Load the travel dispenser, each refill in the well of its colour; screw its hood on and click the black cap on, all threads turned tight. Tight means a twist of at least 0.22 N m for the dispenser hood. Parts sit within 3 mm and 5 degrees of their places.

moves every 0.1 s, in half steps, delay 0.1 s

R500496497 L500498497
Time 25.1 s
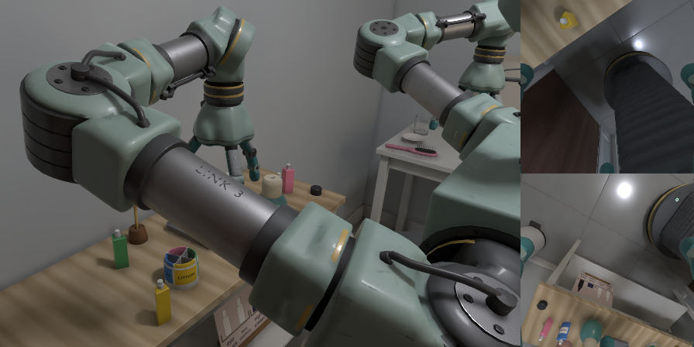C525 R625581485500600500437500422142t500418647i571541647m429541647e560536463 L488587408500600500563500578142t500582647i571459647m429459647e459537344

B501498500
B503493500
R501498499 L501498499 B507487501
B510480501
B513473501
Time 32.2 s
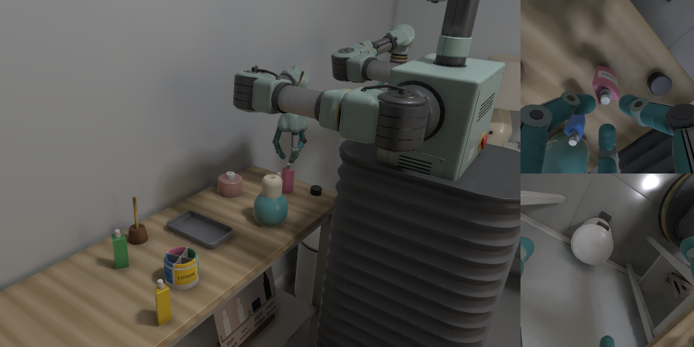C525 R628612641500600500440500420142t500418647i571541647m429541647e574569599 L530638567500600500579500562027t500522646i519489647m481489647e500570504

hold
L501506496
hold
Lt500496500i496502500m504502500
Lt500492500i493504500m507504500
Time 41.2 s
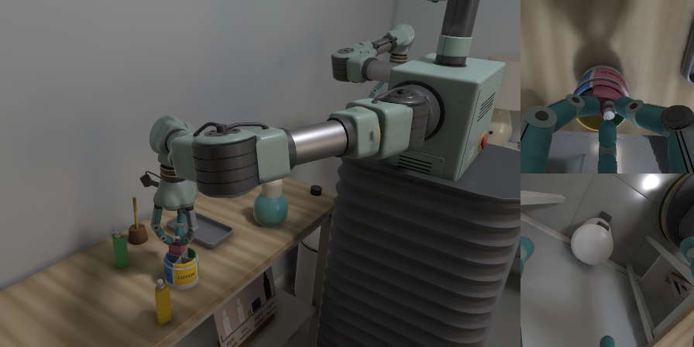C525 R628612641500600500440500420142t500418647i571541647m429541647e575569600 L459642456500600499507501600018t500517647i515492647m485492647e490569395

L461446509501472501500
L427442516501452501500t500504500i503498500m496498500
L393450522501428501500
L370458528503414500500m497498500
L368472528503412500500
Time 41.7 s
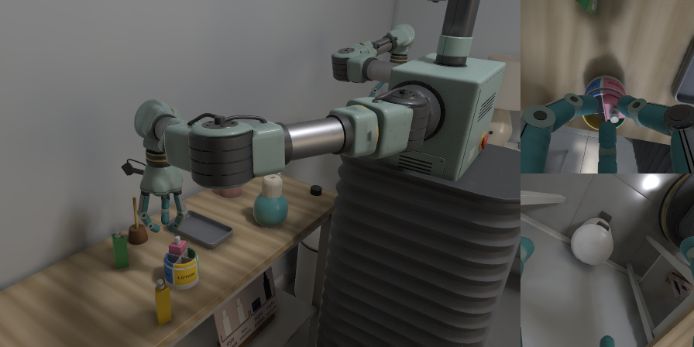C525 R628612641500600500440500420142t500418647i571541647m429541647e575569600 L449634458500600499485501599024t500521646i517490647m483490647e488566399

L375484527501420501500
L400498521500438500500
L427506516499454501500
L459508508
L480504503500486503500
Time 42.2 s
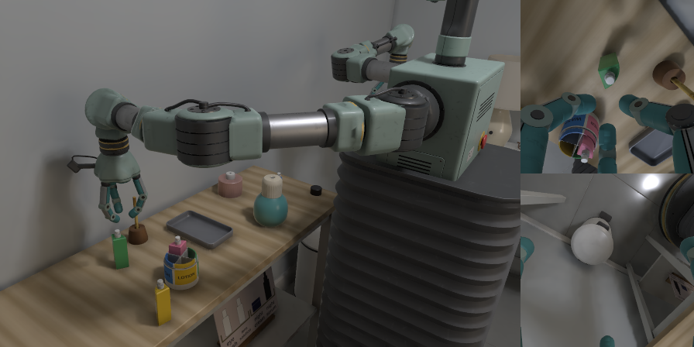C525 R628612641500600500440500420142t500418647i571541647m429541647e575569600 L426631463501600500439500579027t500522646i518490647m481489647e480567417

hold
hold
hold
hold
L503522500
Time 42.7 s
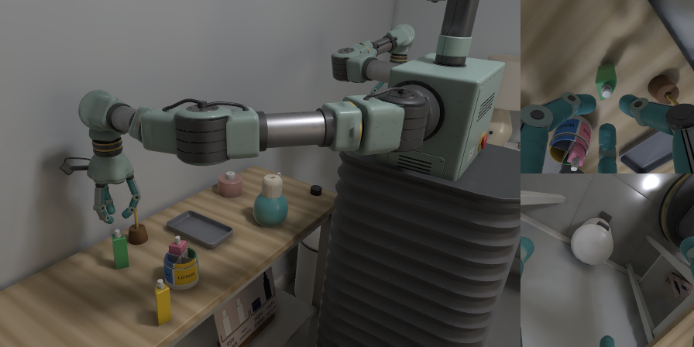C525 R628612641500600500440500420142t500418647i571541647m429541647e575569600 L423632463500600500434500575027t500522646i518490647m481489647e480567420

L503548497
L503562497
L503558497
L503540500
hold
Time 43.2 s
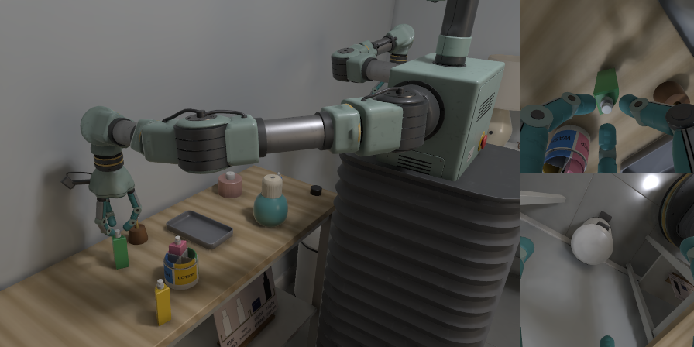C525 R628612641500600500440500420142t500418647i571541647m429541647e575569600 L423642463500600500434500576027t500522646i518490647m481489647e480572421

hold
hold
hold
Lt500496500i496502500m504502500
Lt500490500i495503500
Lm505503500
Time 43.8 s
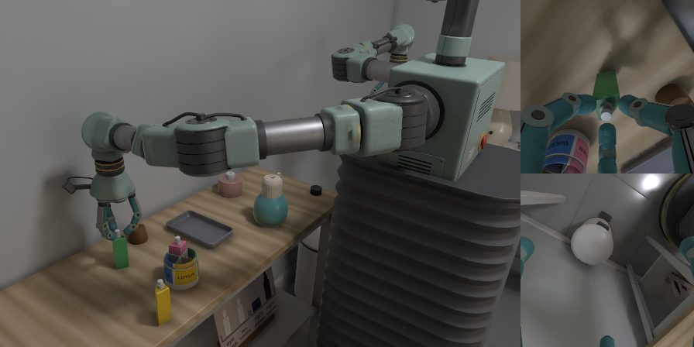C525 R628612641500600500440500420142t500418647i571541647m429541647e575569600 L423644463500600500434500576023t500520646i517490647m483490647e480573421

Lt500495500i495503500m505503500
Lt500497500i495503500m505503500
Lt500498500i497502499m503501499
Lt500492497i491505495m508505495
Lt500492496i490505494m509505494
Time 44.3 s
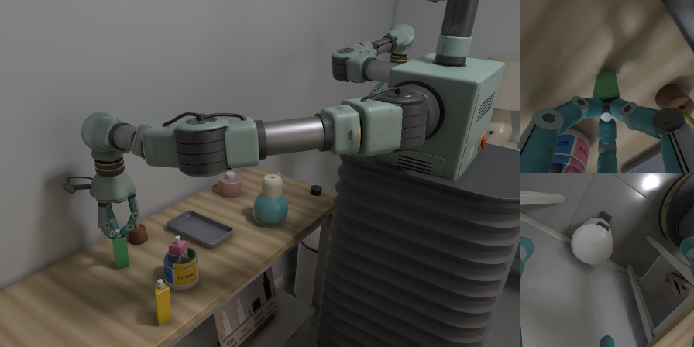C525 R628612641500600500440500420142t500418647i571541647m429541647e575569600 L423644463500600500434500576009t500512647i511494647m489493647e480573421

Li492504496m507504496
Lt500495497i493504496
Li493505496
Lt500494497i492505495m507504496
Lt500493497i491505495m508505496
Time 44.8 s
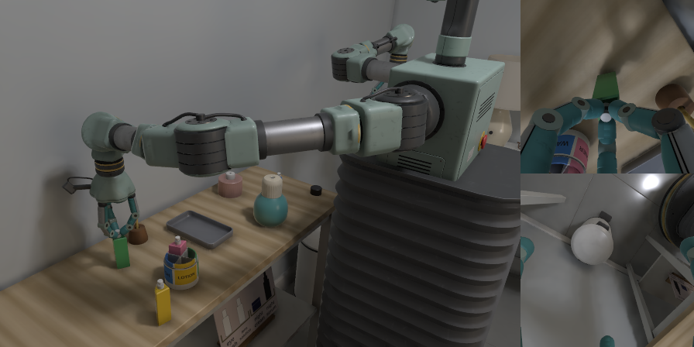C525 R628612641500600500440500420142t500418647i571541647m429541647e575569600 L423644463500600500434500576007t500510646i510494646m490494645e480573421

Li490506494
Lt500492496m509505495
L503492500t500493496i491505495m508505495
R503498500501500501500 L504472498500504500500m508504496
L508446497500510500500t500494497i492505495m507504496
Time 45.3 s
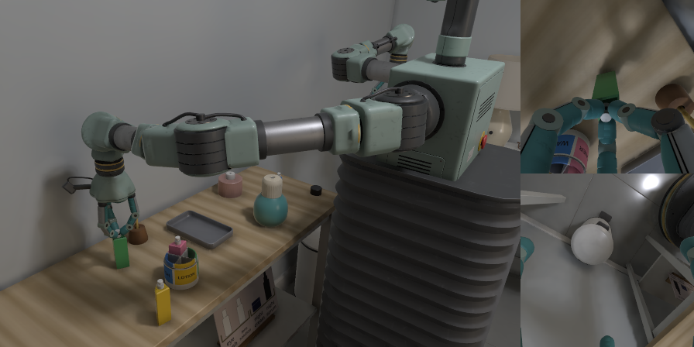C525 R628612641500600500440500420142t500418647i571541647m429541647e575569600 L423643463500600500435500576006t500510646i510494646m490494646e480573421

L525412494500522500500t500493497
L547386492500534500500i491506495m508505496
L579376484500548500500t500492496i490506494m510506495
L608382476500558500500t500491495i489507493m511506494
L635402469499564499500t500490495i488507493
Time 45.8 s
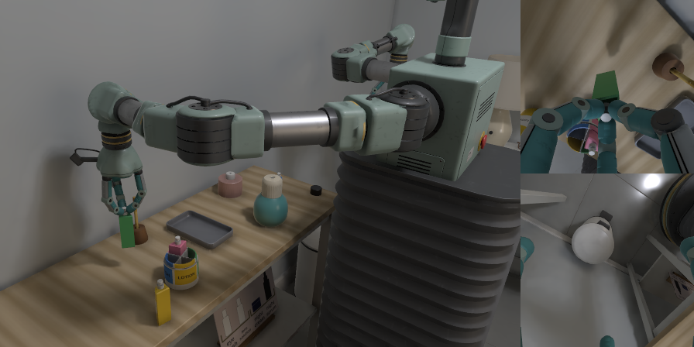C525 R628612641500600500440500420142t500418647i571541647m429541647e575569600 L431625462500600500451500587006t500510646i510494646m490494646e481565414

L652426466499566499500t500491495i489507493m510506494
L656458467499564499500i489506494
L649490469499558499500
L617520476499546499500
L580536483500532497500
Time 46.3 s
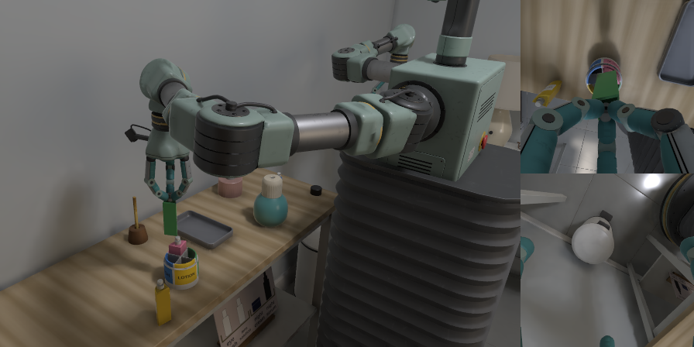C525 R628612641500600500440500420142t500418647i571541647m429541647e575569600 L459615455499600500491500600006t500509646i510494646m490494646e491560394

L544534492
L521520495t500494497i491505495m508505496
L510506498500504500500t500495498i493504497m506503497
L504500498500502500500i493504496
hold
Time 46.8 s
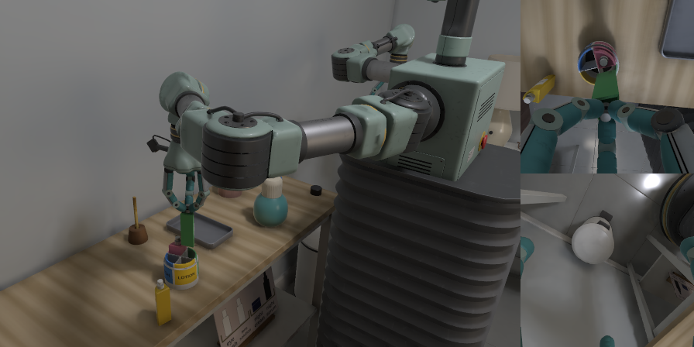C525 R628612641500600500440500420142t500418647i571541647m429541647e575569600 L466620454500600500502500600006t500510646i510494646m490494646e494562389

Li494504496m505503497
L503500500t500496497i495503497m504503497
L503512503t500496498
L503524503500498503500
L503530503t500493497i492505496m507504496
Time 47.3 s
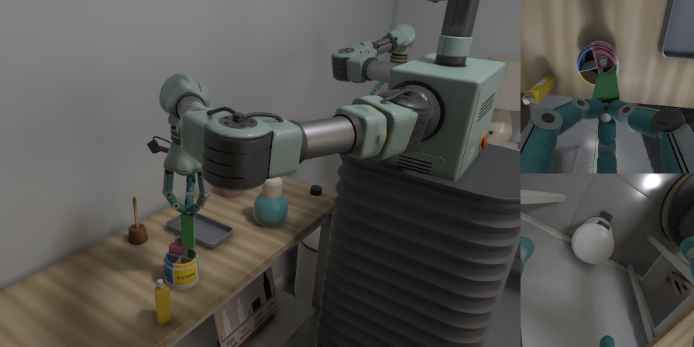C525 R628612641500600500440500420142t500418647i571541647m429541647e575569600 L466621454500600500502500600007t500510646i510494646m490494646e494562389

L503528503t500492496i491506495m509505496
L503526500
L503522500i491505495m508505496
Lt500493497i492505496m507504496
L503506500t500494497i492504496
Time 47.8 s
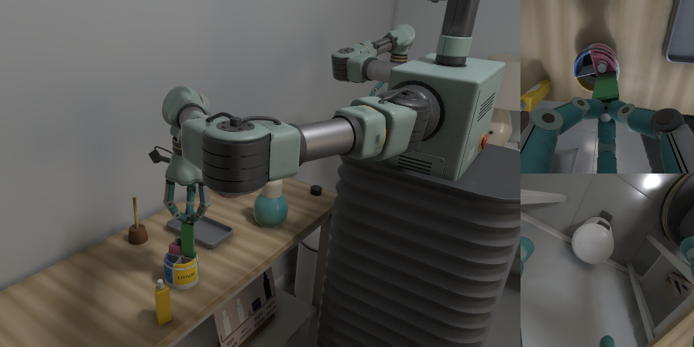C525 R628612641500600500440500420142t500418647i571541647m429541647e575569600 L466627454499600500502500600006t500509646i510494646m490494646e494564389

Li493504496m506503496
Lt500495497m505503497
Li494504497
hold
L503500500t500494497i492505496m507504496
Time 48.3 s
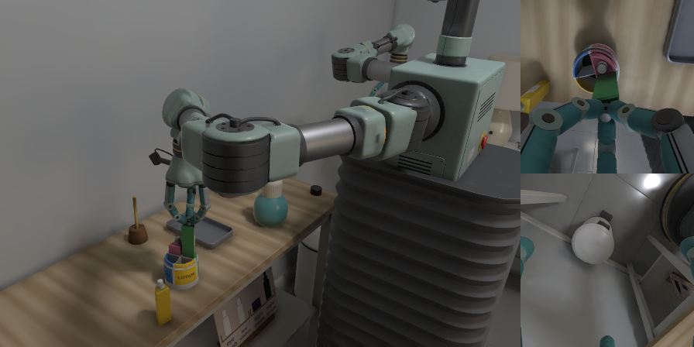C525 R628612641500600500440500420142t500418647i571541647m429541647e575569600 L466628454499600500502500600007t500509646i510494646m490493646e494564389

L503514500t500493497m508505496
L503534500i491505495
L501550499500502500500i492505495e492510509
L501560499e492510509
L503560500t500494497i493504496m506503497
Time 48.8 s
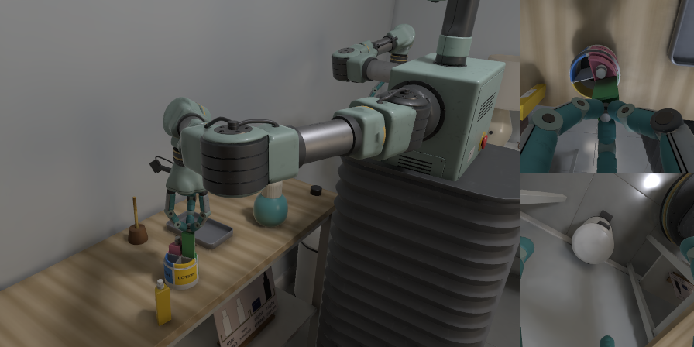C525 R628612641500600500440500420142t500418647i571541647m429541647e575569600 L466635454499600500502500600006t500509646i510494646m490494646e493566390

L503554500t500495497i494504497
L503536500m505503497
L501518499500500500500t500496498i496503498m504502498
Lt500499499i498501499m501501499
Lt500501500i501500500m499500500
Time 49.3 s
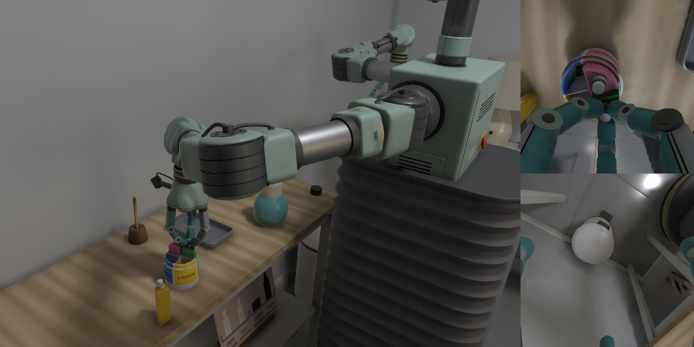C525 R628612641500600500440500420142t500418647i571541647m429541647e575569600 L466642454499600500502500600007t500509646i511493646m490493646e493568391

L503498500t500502500i502499500m498499500
Lt500503500i503498500m497498500
Lt500504500i504498500m496498500
Li502499500m498499500
Lt500504500
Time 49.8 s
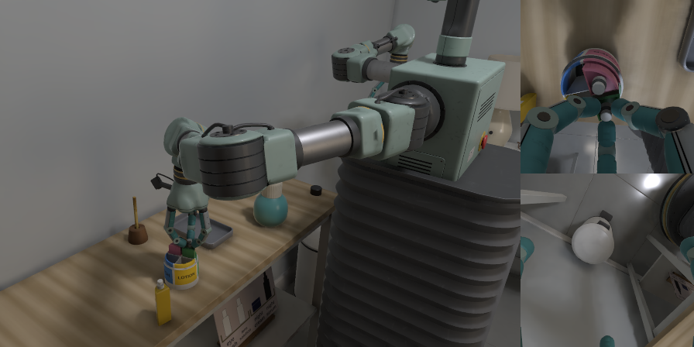C525 R628612641500600500440500420142t500418647i571541647m429541647e575569600 L466643454499600500502500600015t500514646i514492646m486491646e493568391

Li501500500m499500500
hold
Lt500501500
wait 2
L507476507500502500500
R501498499499500499500 L515454519500506500500
L532436553500516500500
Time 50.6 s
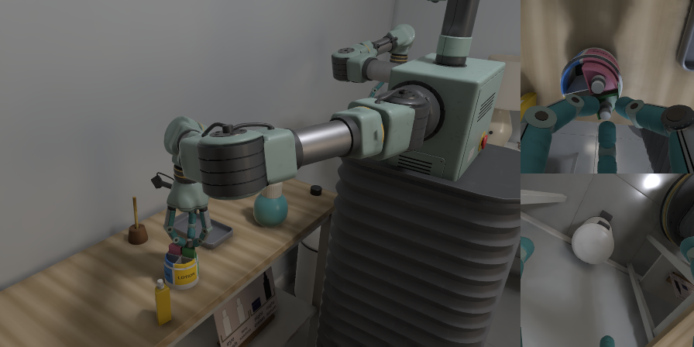C525 R628612641500600500440500420142t500418647i571541647m429541647e575569600 L466641455499600500503500600019t500517646i515491646m485491646e493568391

L553432587500524500500t500504500i503498500m497498500
R503500500 L570434617500534500500
L581438635500538500500
L587444644500544500500
L589450647500546500500
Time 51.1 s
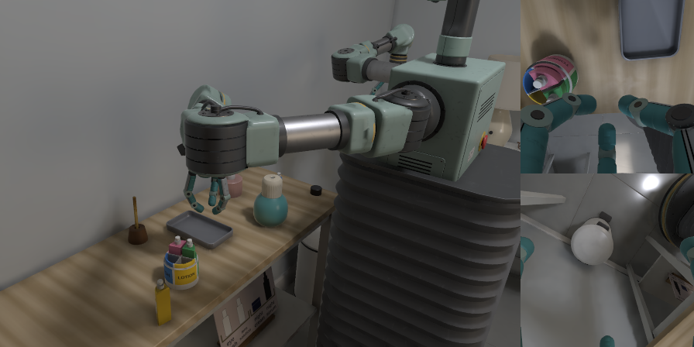C525 R628612641500600500440500420142t500418647i571541647m429541647e575569599 L477629474499600500522500598026t500521646i518490647m482489646e486564402

L591454648501548499500e455466657
L591460648500550497500e465466669
L592464649500550497500e477470674
L592470649500552500500
L594476651501552499500
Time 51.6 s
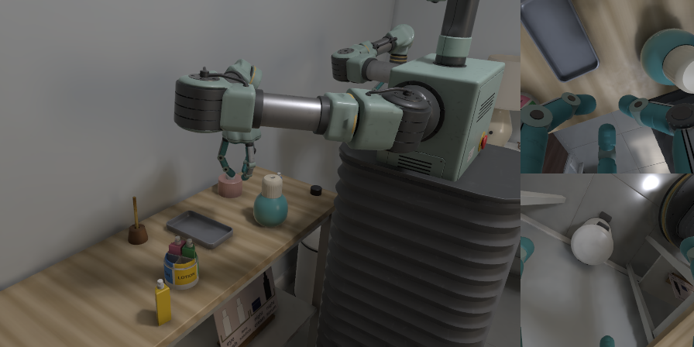C525 R628612641500600500440500420142t500418647i571541647m429541647e575570600 L495621504500600500553500585026t500521646i518489647m482489646e478558432

L592484652501550499500
L592496652501548499500
L592508649503546500500
L585532640503542500500
L576552623503538500500
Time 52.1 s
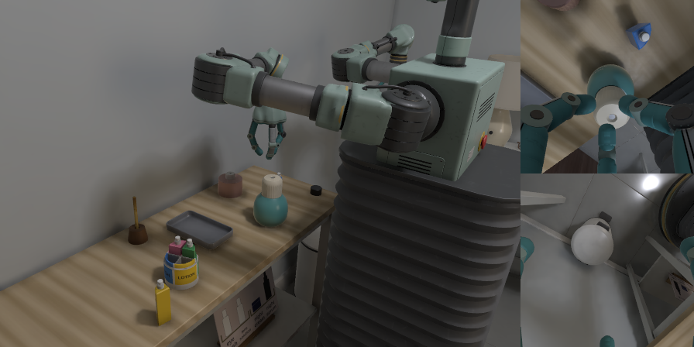C525 R628612641500600500440500420142t500418647i571541647m429541647e575569600 L512620534500600500578500563026t500521646i518489647m482489646e481555468

L554564588500530500500
L535564553503522500500
L516546524
L507526507503506500500
hold
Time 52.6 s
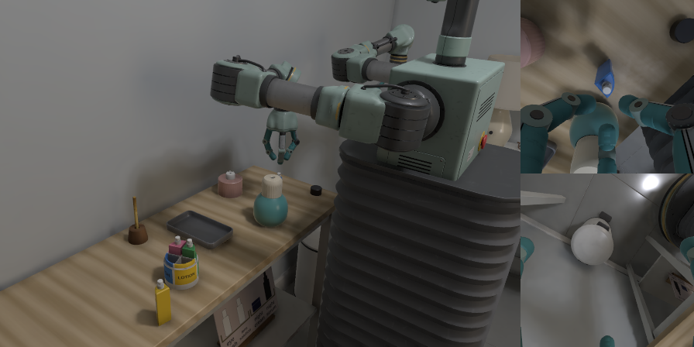C525 R628612641500600500440500420142t500418647i571541647m429541647e575569599 L521631549500600500588500548026t500521646i518489647m482489646e488561487

hold
hold
hold
hold
hold
R500496494 L500496494
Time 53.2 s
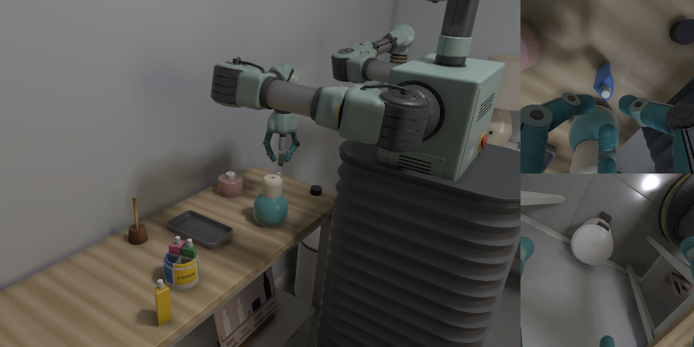C525 R628612641500600500440500420142t500418647i571541647m429541647e575569599 L522632549500600500588500548026t500521646i518489647m482489646e489562488

R498494493 L498496493
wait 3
L500498497
hold
hold
L501526499
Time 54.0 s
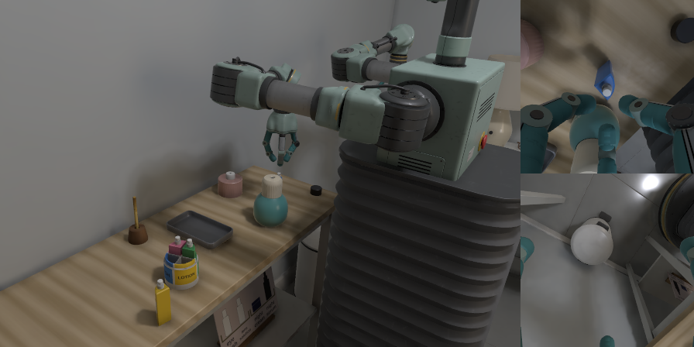C525 R628612641500600500440500420142t500418647i571541647m429541647e574569599 L521632549500600500588500548026t500521646i518489647m482489646e488562487

L500550500
L501566499
L500562500
L500542497500500500500
hold
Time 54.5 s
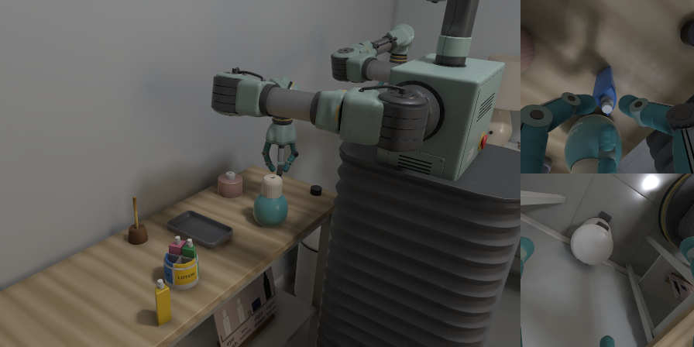C525 R628612641500600500440500420142t500418647i571541647m429541647e574569599 L521642549500600500588500548026t500521646i518489647m482489646e489568488

hold
hold
hold
Lt500493500i493504500m506504500
Lt500499500i498501499m501501500
Lt500494498i491505496m508505497
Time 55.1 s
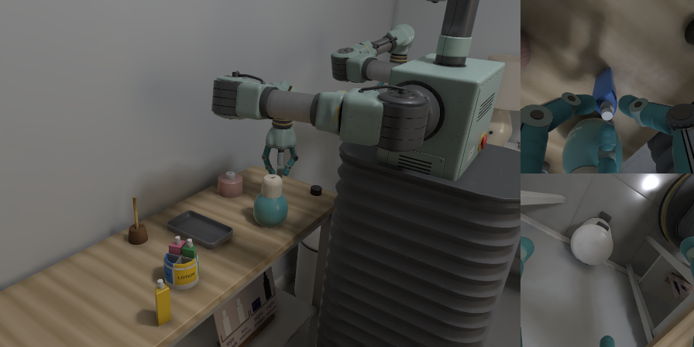C525 R628612641500600500440500420142t500418647i571541647m429541647e574569599 L521644549500600500588500548024t500520646i517490647m483490646e489570488

L501498499t500496500i496502500m504502500
Lt500497501i498501501m503501501
Lt500498502i499500502m501501502
Lt500498500m501501500
Lt500494497i492505496m508505496
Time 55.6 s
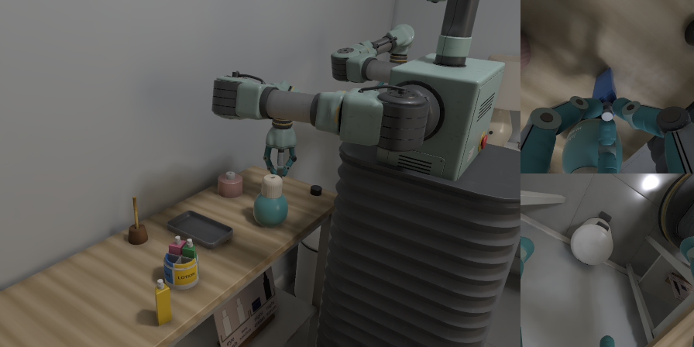C525 R628612641500600500440500420142t500418647i571541647m429541647e574569599 L521644549500600500588500548012t500514647i512493646m488493647e489570488

Lt500498500i498501500m502501500
Lt500495498i494504497m506503497
Lt500491495i489507493m512507493
Lt500487493i484510489m517509489
Li485509490m515509490
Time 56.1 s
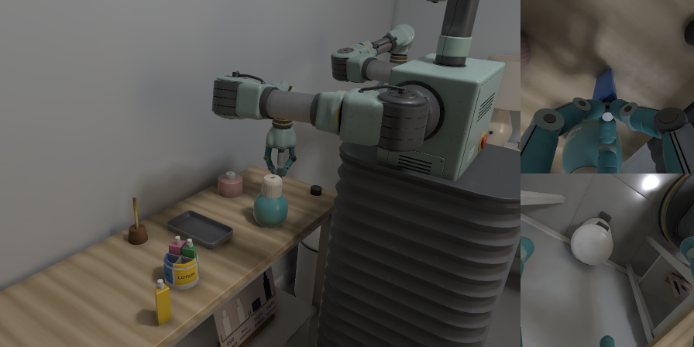C525 R628612641500600500440500420142t500418647i571541647m429541647e574569599 L521644549500600500588500548006t500511646i509494646m491495646e489570488

Li484509490m515509490
Lt500487493i484509489m516510489
Li483510489
Lt500486492i483510488m517510488
hold
hold
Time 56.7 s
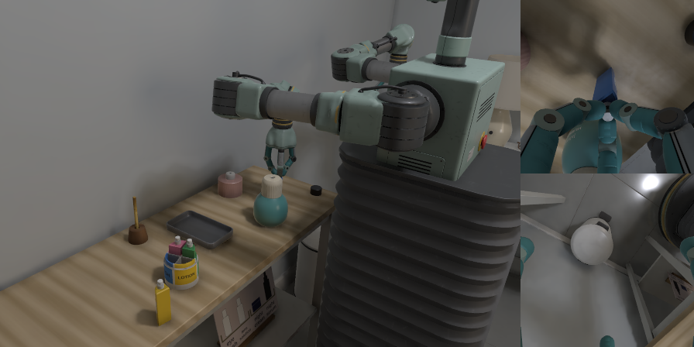C525 R628612641500600500440500420142t500418647i571541647m429541647e574569599 L521644549500600500588500548005t500511645i509495645m491495645e489570488

R501496499 L500472497
R501496499501500501500 L494444494500496500500e496470496
L466416487500472500500e487456476
L434404470500442500500e475456451
L404406444500408500500
L387414419500386500500
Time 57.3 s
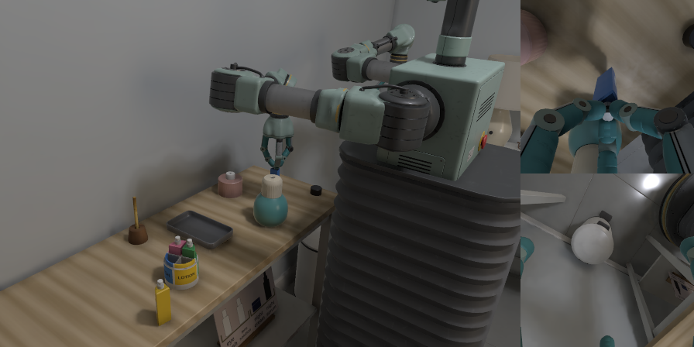C525 R628612641500600500440500420142t500418647i571541647m429541647e574569599 L517634548500600500581500558005t500511645i509495645m491495645e487564485

L383428396500370500500
L386438385499364501500
L393450378499360501500
R501498499 L400458376499360501500
L407464375500358500500
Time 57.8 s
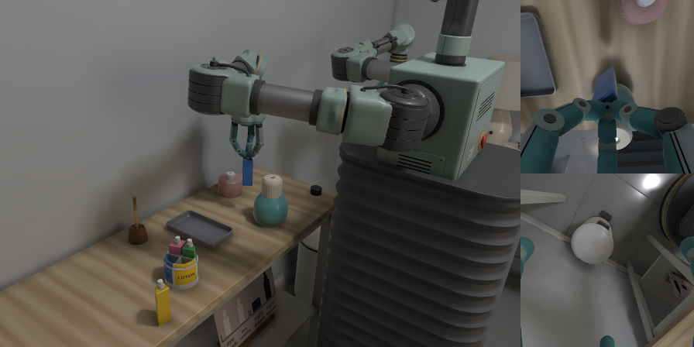C525 R628612641500600500440500420142t500418647i571541647m429541647e575569599 L495620529500600500510500599005t500511645i509495645m491495645e479559461

L411470373500358500500
L412474372499358501500
L417478370499358501500
L418482369499358501500
L421484366500358500500
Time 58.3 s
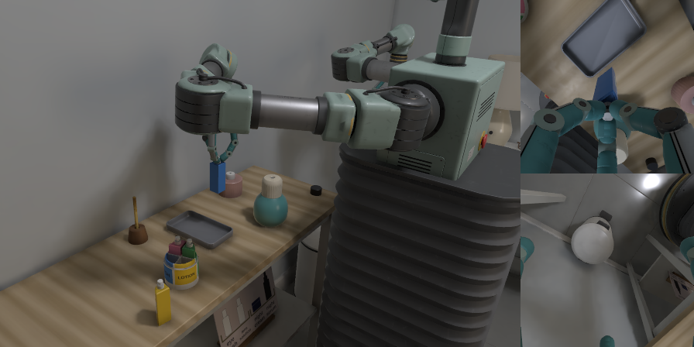C525 R628612641500600500440500420142t500418647i571541647m429541647e575569599 L476614505500600500424500564005t500511645i509495645m491495645e477560434

L422488362500358500500
L426492354500358500500
L430498347499358501500
L436504342499360501500
L451516343499370501500
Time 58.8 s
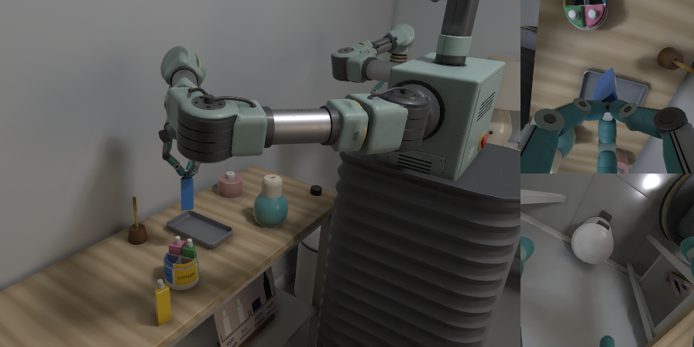C525 R627612641500600500440500420142t500418647i571541647m429541647e575569599 L460612477500600500404500473005t500511645i509495645m491495645e483563411

L470526352500384500500i484511489m516511489
L498534384500408500500
L517534422499434501500
L523524458499460501500
L517512483
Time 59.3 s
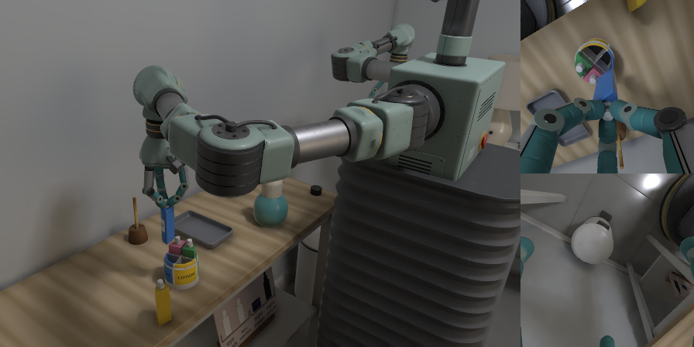C525 R627611641500600500440500420142t500418647i571541647m429541647e575569599 L455618451500600500448500415005t500511645i509495645m491495645e492567392

hold
hold
hold
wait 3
R504500501
R506500503 L504498504
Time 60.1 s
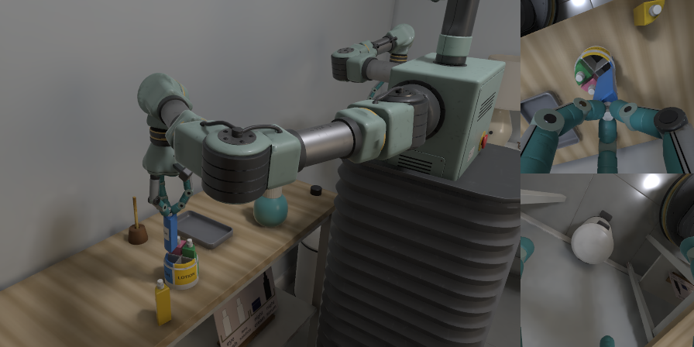C525 R627611641500600500440500420142t500418647i571541647m429541647e574569599 L456620449499600500456499410005t500511645i509495645m491495645e494567389

hold
hold
hold
hold
L504510498503500497500
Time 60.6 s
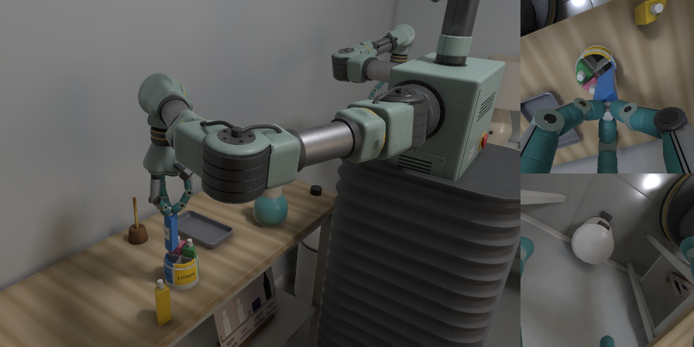C525 R628612641500600500440500420142t500418647i571541647m429541647e575569600 L457620449499600500455499410005t500511645i509495645m491495645e494567389

L504524498504502496500
L503532497
L501530499
L503526500
L503522500
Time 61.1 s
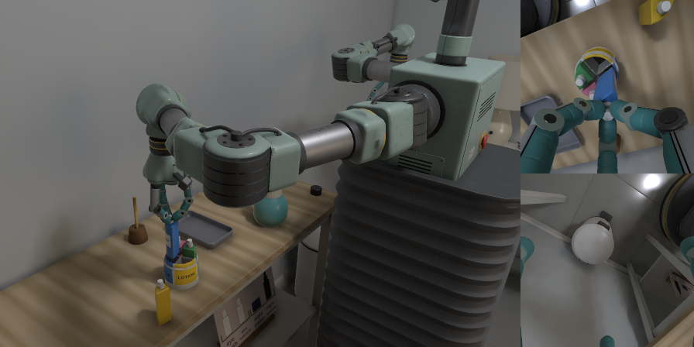C525 R628612641500600500440500420142t500418647i571541647m429541647e575569600 L457625449501600501455502411005t500511645i509495645m491495645e494569389

hold
L503506500
hold
hold
hold
L503516500
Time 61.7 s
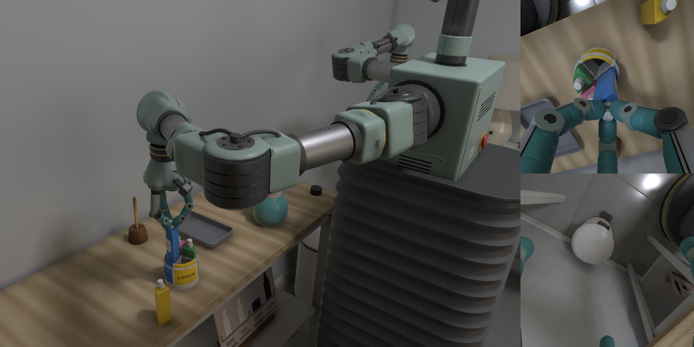C525 R628612641500600500440500420142t500418647i571541647m429541647e575569600 L457628449501600501455502411005t500511645i509495645m491495645e494570389

L503534500
L503554500
L503562500
L503562500
L503554500
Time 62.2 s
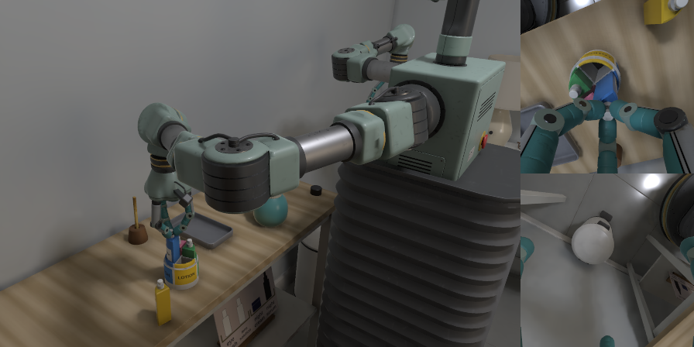C525 R628612641500600500440500420142t500418647i571541647m429541647e575569600 L457635449502600501455502411005t500511645i509495645m491495645e494572389

L503536500
L503518500t500489494i488508492m512508492
Lt500496498i496503498m504503498
Lt500501500i501500500m499500500
Lt500502500i502499500m498499500
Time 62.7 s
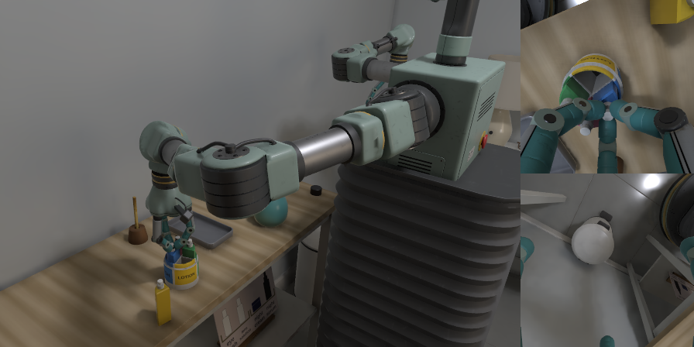C525 R628612641500600500440500420142t500418647i571541647m429541647e575569600 L457643449502600501455502411006t500512646i509495645m491495645e494574389

Lt500503500i503498500m497499500
Lt500503500m498499500
hold
Li502499500m498498500
Lt500501500i503499500m498498500
Lt500502501i503499501m497498501
Li502499501
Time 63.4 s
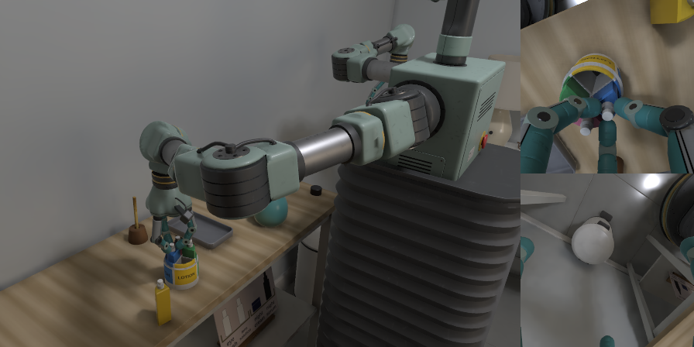C525 R628612641500600500440500420142t500418647i571541647m429541647e575569600 L457643449501600501455502411016t500516646i514492646m486492646e494574389

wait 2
L503476494
R501498499 L502454483
L500440448499502501500
L499440408t500504500i503498500m497498500
L500450376499500501500
